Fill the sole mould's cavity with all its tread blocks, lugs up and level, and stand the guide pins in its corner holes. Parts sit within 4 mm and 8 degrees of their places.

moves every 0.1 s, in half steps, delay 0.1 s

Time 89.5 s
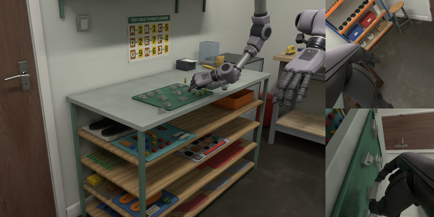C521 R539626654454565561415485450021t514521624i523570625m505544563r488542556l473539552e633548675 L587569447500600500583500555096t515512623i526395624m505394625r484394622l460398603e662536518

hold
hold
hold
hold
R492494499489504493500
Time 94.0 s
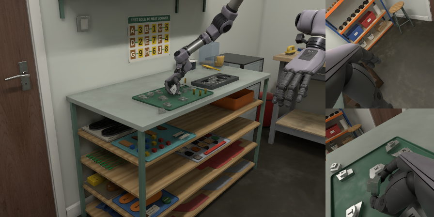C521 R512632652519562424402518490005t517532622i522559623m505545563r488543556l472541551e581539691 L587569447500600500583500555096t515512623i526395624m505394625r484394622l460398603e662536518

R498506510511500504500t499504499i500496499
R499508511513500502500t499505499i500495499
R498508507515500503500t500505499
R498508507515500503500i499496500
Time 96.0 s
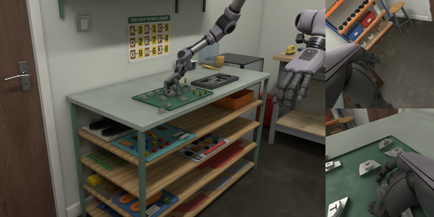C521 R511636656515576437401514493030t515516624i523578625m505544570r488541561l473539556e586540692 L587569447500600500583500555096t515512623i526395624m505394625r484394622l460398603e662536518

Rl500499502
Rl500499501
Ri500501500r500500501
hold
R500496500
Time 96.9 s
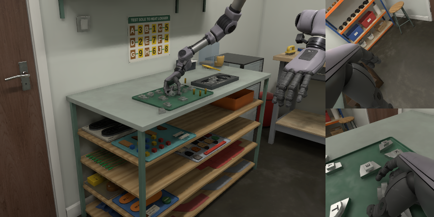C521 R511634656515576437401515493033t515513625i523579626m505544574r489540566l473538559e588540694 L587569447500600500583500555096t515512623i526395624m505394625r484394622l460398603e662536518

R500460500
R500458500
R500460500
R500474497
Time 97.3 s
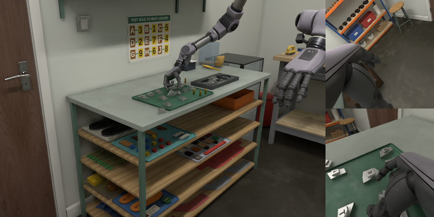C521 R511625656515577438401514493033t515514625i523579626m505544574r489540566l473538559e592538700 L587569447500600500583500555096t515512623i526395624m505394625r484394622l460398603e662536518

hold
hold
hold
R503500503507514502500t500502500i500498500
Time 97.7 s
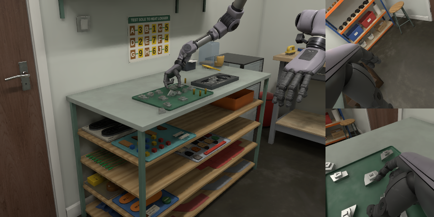C521 R511623656515576437401514493033t515514625i523579626m505544574r489540566l473538559e593537702 L587569447500600500583500555096t515512623i526395624m505394625r484394622l460398603e662536518

R503498503513526502500t500505500i499495500
R507496499515532503500t500505500
R503494497515534503500t500505500i499495500
R502494496517538501500t500504500i499495500
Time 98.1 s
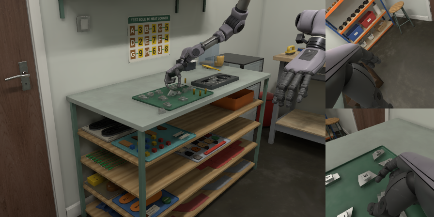C521 R511623657504582443402513511027t515518625i523575626m505544574r489540566l473538559e601540700 L587569447500600500583500555096t515512623i526395624m505394625r484394622l460398603e662536518

R505498496518540500500t500501500i500499500
R503498495521544500500t500505499i499495499m500500499r500500499
R502498496521544498500t500501500i500499500m500500501r500499500
R500498497522548495500t500503500i500497500m500499500
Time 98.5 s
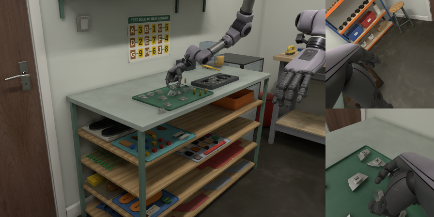C521 R511622657490589455409510540020t515522624i523570625m505544574r489540566l473538559e609544693 L587569447500600500583500555096t515512623i526395624m505394625r484394622l460398603e662536518

R499498498522548492500t500500501i500501500m500500501
R500500497523550491500t501500500
R500500497522550489500t500499500
R500500497520550486500
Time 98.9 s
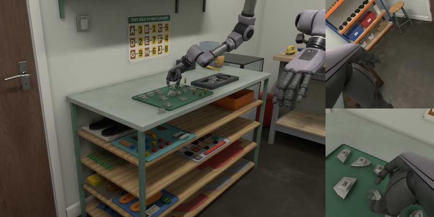C521 R511622657484595474428507569019t515522625i523570625m505544575r489540566l473538559e610549682 L587569447500600500583500555096t515512623i526395624m505394625r484394622l460398603e662536518

R499502498518548484500
R499502498517544483500
R499504498514542483500
R496504498511538482500
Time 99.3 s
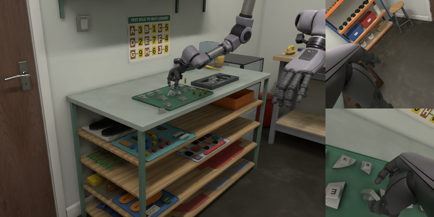C521 R511623658488599490455503589020t515522625i523570625m505544575r489540566l473538559e603551668 L587569447500600500583500555096t515512623i526395624m505394625r484394622l460398603e662536518

R497504500510536484500
R497504500508532485500
R500504500507528486500
R500502500505518490500
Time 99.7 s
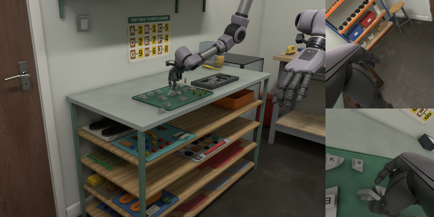C521 R511624658497600498478501598020t515522625i523570625m505544575r489540566l473538559e593549659 L587569447500600500583500555096t515512623i526395624m505394625r484394622l460398603e662536518

hold
hold
R501512502
R500524500
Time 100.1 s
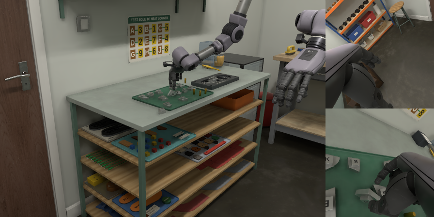C521 R511624658500600500484500599020t515522625i523570625m505544575r489540566l473538559e589548657 L587569447500600500583500555096t515512623i526395624m505394625r484394622l460398603e662536518

R502530499
R502528499
R500524500
R500518500
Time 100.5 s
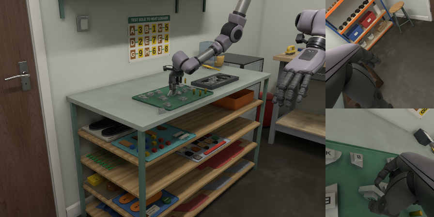C521 R511630658500600500484500599020t515522625i523570625m505544575r489540566l473538559e587548655 L587569447500600500583500555096t515512623i526395624m505394625r484394622l460398603e662536518

R500512500
R500508500
hold
hold
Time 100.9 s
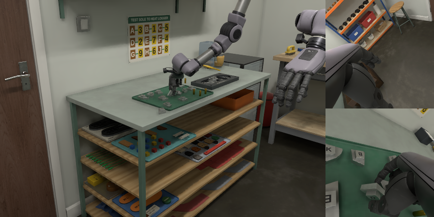C521 R511632658500600500484500599020t515522625i523570625m505544575r489540566l473538559e586547653 L587569447500600500583500555096t515512623i526395624m505394625r484394622l460398603e662536518

R500500500
Rt500504500i500498500
Rt500506500i500496500
hold
Rt500505500i500496500
Rt500505500i500496500
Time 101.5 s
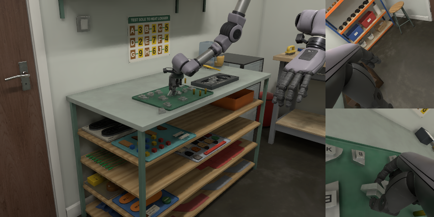C521 R511632658500600500484500599014t515527625i522567625m505544575r489540566l473538559e586547653 L587569447500600500583500555096t515512623i526395624m505394625r484394622l460398603e662536518

Rt500505500i500496500
Rt500505500i500496500
Rt500501500i500499500
Rt501506498i500494498m500500498r500501499
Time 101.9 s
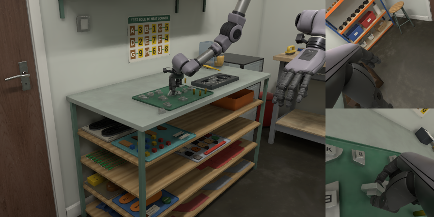C521 R511632658500600500484500599008t515531625i522564626m505544575r489540566l473538559e586547653 L587569447500600500583500555096t515512623i526395624m505394625r484394622l460398603e662536518

Rt501512496i499489496m500500497r500500497l500500497
Rt502515495i499487495m500500497
Rm500500497r500500497
Ri499487496m500500497r500500497l500500498
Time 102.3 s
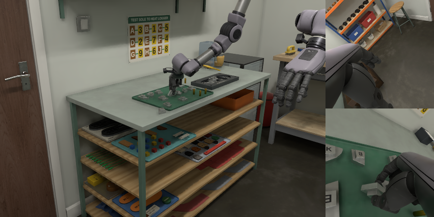C521 R511632658500600500484500599005t514533624i522563625m505544572r489540563l473538557e586547653 L587569447500600500583500555096t515512623i526395624m505394625r484394622l460398603e662536518

R500498500m500500497r500500497l500500498
R500494500m500500497r500500497l500500498
R500492500i499486495m500500497r500501497l500501498
R500490500
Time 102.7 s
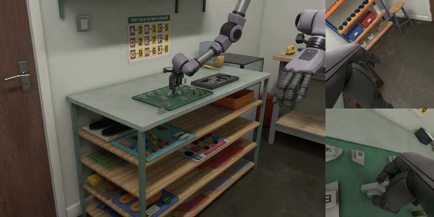C521 R511632658500600500484500599005t514533624i522563625m505544568r489540560l473538554e586547654 L587569447500600500583500555096t515512623i526395624m505394625r484394622l460398603e662536518

R500490500m500500497r500501498l500501498
R500484500
R500472500
R500472500m500501498r500501499l500501499
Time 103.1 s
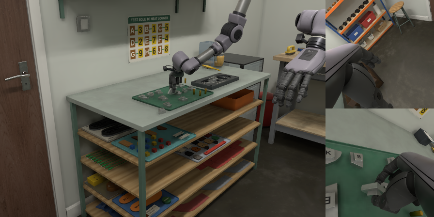C521 R511629658500600500484500599005t514533624i522563625m505544565r488541557l473539552e587548655 L587569447500600500583500555096t515512623i526395624m505394625r484394622l460398603e662536518

R500484500
hold
hold
R494498505490506495500
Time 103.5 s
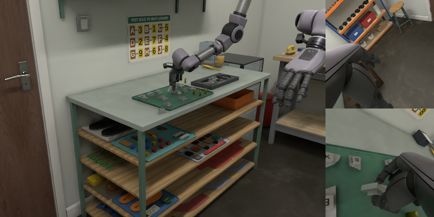C521 R511626658500600500484500599006t514533624i522563625m505545563r488542557l472540551e588548656 L587569447500600500583500555096t515512623i526395624m505394625r484394622l460398603e662536518

R489496509479512491500
R483496511473516489500
R485498510470518489500
R483500511464520489500
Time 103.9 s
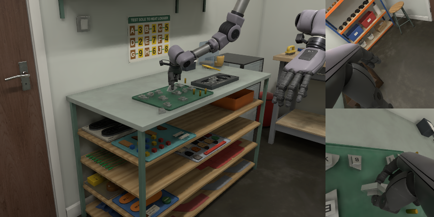C521 R509626659505599485493515599006t514533624i522563625m505545563r488542556l472540551e585547659 L587569447500600500583500555096t515512623i526395624m505394625r484394622l460398603e662536518

R483502514460522490500
R483506517458522491500
R485510516459522492500
R486512514462520495500t504513496r500501499l500501499
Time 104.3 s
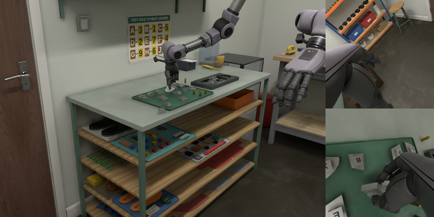C521 R506626661507590458509542590006t514533624i522563625m505545563r488542556l472540551e578544668 L587569447500600500583500555096t515512623i526395624m505394625r484394622l460398603e662536518

R486512512465518499500
R491514511467518499500
R491512511473516499500
R494508505484508500500
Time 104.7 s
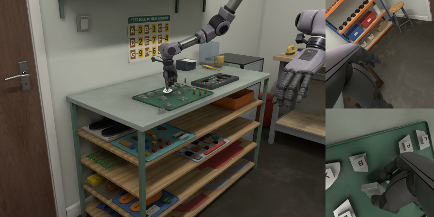C521 R503629662501577437521562576006t515533624i522563625m505545563r488543556l472541550e573540676 L587569447500600500583500555096t515512623i526395624m505394625r484394622l460398603e662536518

R497502503
hold
hold
hold
hold
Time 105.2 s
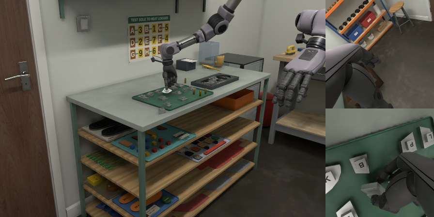C521 R503629663500574433523565572006t515533624i522563625m505545563r488543556l472541550e572539677 L587569447500600500583500555096t515512623i526395624m505394625r484394622l460398603e662536518

R500506500
R500512497
R500512497
R500510500
R500508503
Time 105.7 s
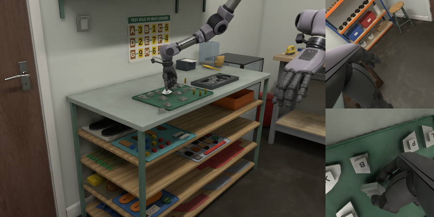C521 R503631662500574433523565572006t515533624i522563625m505545563r488543556l472541550e571539676 L587569447500600500583500555096t515512623i526395624m505394625r484394622l460398603e662536518

Rt503510497i499489496
R500502500t501503499i500496499
R500502500t500499500i500501500
hold
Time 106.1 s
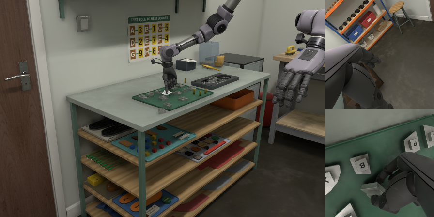C521 R503632663500574433523565572007t515532624i522563625m505545563r488543556l472541550e570539675 L587569447500600500583500555096t515512623i526395624m505394625r484394622l460398603e662536518

Ri500501500
Rt500499500
Rt500497500i500503500
Rt500496500i500503500
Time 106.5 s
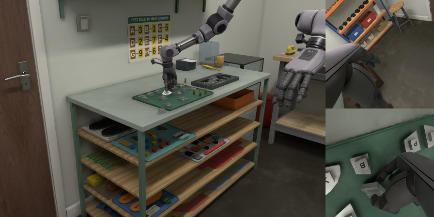C521 R503632663500574433523565572009t515531624i522565626m505545563r488543556l472541550e570539674 L587569447500600500583500555096t515512623i526395624m505394625r484394622l460398603e662536518

hold
Rt500499500
hold
R500498506
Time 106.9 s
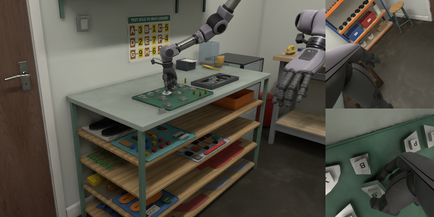C521 R503632663500574433523565572014t515527624i522568626m505545563r488543556l472541550e570539674 L587569447500600500583500555096t515512623i526395624m505394625r484394622l460398603e662536518

R501498510
R500496516
R500496518
R500494521
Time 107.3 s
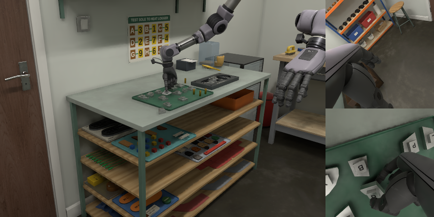C521 R503632664500575433523565573014t515528624i522568626m505545563r488543556l472541550e570539676 L587569447500600500583500555096t515512623i526395624m505394625r484394622l460398603e662536518

R499492524
R501492523t500499500m500500502r500499502l500499501
R499490524t500498500i500499500m500499505r500499505l500499504
R501486523m500500506r500497506l500499505
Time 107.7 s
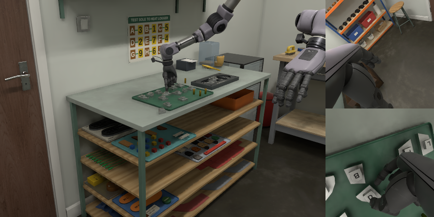C521 R503630669500575433523565573014t515528624i522568626m505545563r488543556l472540551e571538679 L587569447500600500583500555096t515512623i526395624m505394625r484394622l460398603e662536518

R501480523m500500506r500498507l500499504
R501472517m500500506r500499505l500499504
R499470511m500499505r500500504l500499504
R500478506l500499503
